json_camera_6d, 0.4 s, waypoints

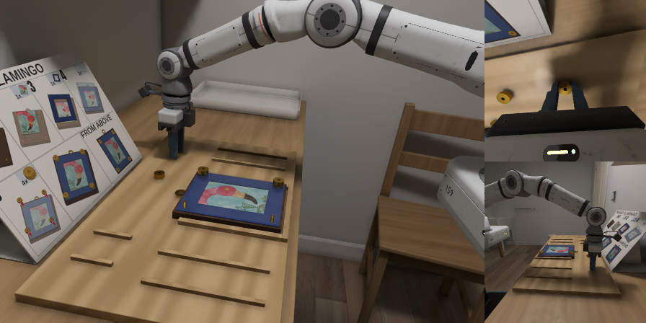R -170 -27 962, -7 90 43, 26 -40 88, 24. Camera 444, 8 -90 -44
{"arm": {"position": [-0.170, -0.027, 0.962], "rotation": [-0.964, -0.175, 0.202, 0.257, -0.404, 0.878], "gripper": 0.024}}

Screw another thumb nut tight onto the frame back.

{"arm": {"position": [-0.162, -0.063, 0.924], "rotation": [-0.964, 0.049, -0.263, -0.257, -0.439, 0.861], "gripper": 0.000}}
